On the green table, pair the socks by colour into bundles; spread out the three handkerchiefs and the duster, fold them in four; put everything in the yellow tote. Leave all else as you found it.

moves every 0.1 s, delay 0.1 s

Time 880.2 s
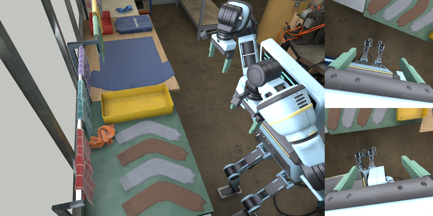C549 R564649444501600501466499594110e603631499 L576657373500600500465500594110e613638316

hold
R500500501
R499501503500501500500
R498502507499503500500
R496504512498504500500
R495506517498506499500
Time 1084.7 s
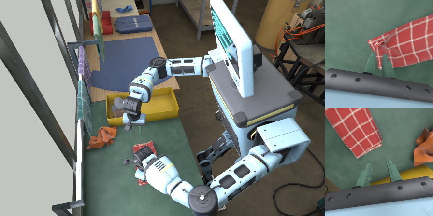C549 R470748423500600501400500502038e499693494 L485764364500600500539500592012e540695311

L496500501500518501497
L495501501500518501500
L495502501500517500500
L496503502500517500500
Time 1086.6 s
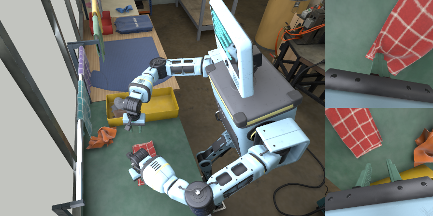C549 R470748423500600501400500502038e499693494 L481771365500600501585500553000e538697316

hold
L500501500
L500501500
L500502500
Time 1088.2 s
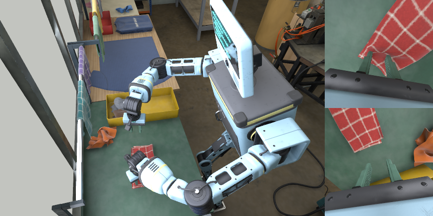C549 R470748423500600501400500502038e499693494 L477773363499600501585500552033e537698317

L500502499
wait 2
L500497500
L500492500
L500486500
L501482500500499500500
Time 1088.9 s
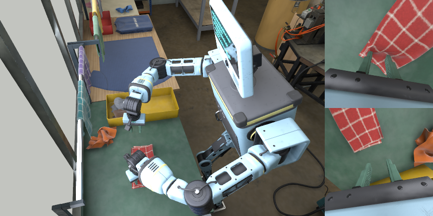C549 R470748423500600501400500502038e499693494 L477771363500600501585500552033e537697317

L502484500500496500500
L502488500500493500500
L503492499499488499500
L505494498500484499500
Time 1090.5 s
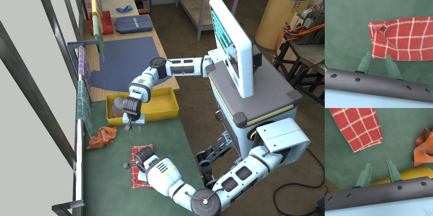C549 R470748423500600501400500502038e499693494 L487762362500600500516500599036e542694308

L505506502500483500500
L505506502500483500500
L505506502500484500500
L503506501500486500500
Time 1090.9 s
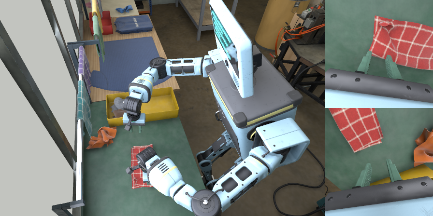C549 R470748423500600501400500502038e499693494 L489764363501600500490500600036e542696308

L503505500500490500500
L502504501500493500500
L501502501500496500500
hold
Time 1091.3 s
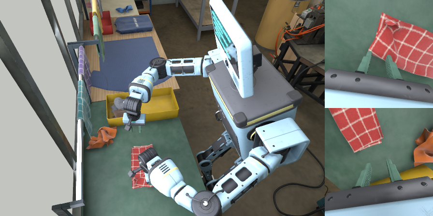C549 R470748423500600501400500502038e499693494 L490766363500600500476501597036e543697308

hold
R500498502500503500500 L499500499
R501497505499506500500 L497500499500501500500
R501495508499510500500 L496499498500502500500
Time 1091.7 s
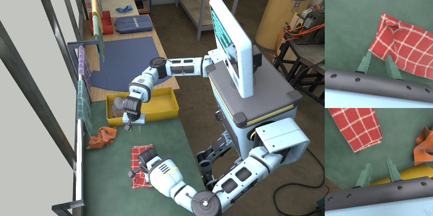C549 R470748424500600501400500505038e499693494 L490766363501600500476501597036e543697308

R502494510500513500503 L495499498500503500500
R502493512500515500500 L493499498500504500500
R502492513500516500500 L493500498500504501500
R502494515500517500500 L494500498500503501500
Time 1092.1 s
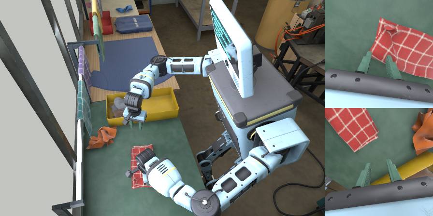C549 R470745428500600500402500522038e500693499 L488766362501600500480501598036e542697309

R503495515499517500500 L494500498500503500500
R504497516499517500500 L494500498501503500500
R504498517500517499500 L495500498500503500500
R504498518500517499500 L495500498500502500500
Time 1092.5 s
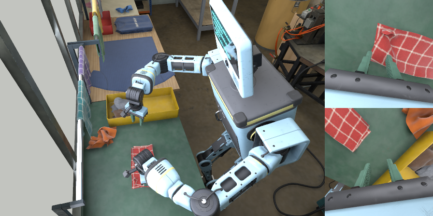C549 R472743435499600499413500549041e502693505 L485766361500600500485500599036e542697310

R504498519500517500500e507497517 L495500499500502500500
R504499520500517500500e507496518 L495501499500502500500
R504499520500517500500 L496502499500502500500
R505500519500517499500 L497502499500502500500
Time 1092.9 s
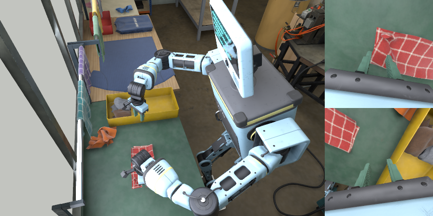C549 R473742444500600500428500570041e505692513 L483766360500600500488500599036e541697311

R505498518500517500500 L496501499
R505499518500517500500 L497502499500502500500
R505500517500517500500 L499503499
R505503515500516499500 L500504500500501500500
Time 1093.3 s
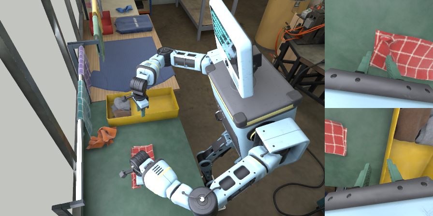C549 R475742452499600500449500586041e509692520 L481767360500600500491500600036e540698312

R504505514500516499500 L500506500
R504506512500516500500 L500507500
R504507510500514500500 L500506499
R503506508500511500500 L500505500
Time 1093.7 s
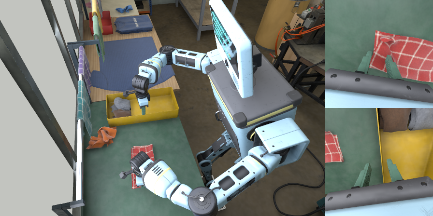C549 R477744457500600500471500596041e512693525 L481769360500600500492500600036e540699312

R502504505500507500500 L500504500
R501503503500504500500
hold
hold
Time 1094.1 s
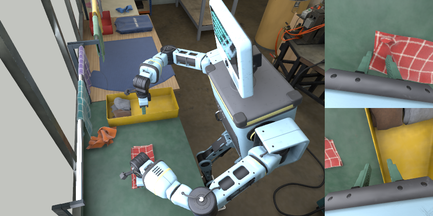C549 R478746459500600500480500598041e514694527 L481771360500600500492500600036e540700312

hold
L500501500
L500502500
L500503500
L500503500
L500503500
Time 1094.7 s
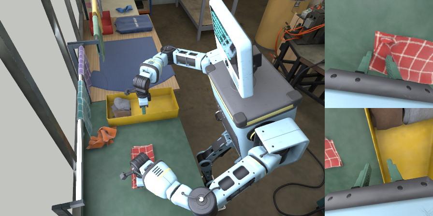C549 R478746459500600500480500598041e514694527 L481771360500600500492500600036e541700312

L500504500
L500504500
L500503500
L500503501500500500496
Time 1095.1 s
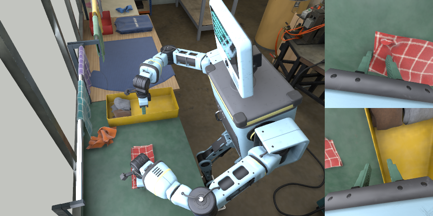C549 R478746459500600500480500598041e514694527 L481773360500600500492500600036e541701313

L500503502
L500503503500500500492
L500503504
L500503503499500500495
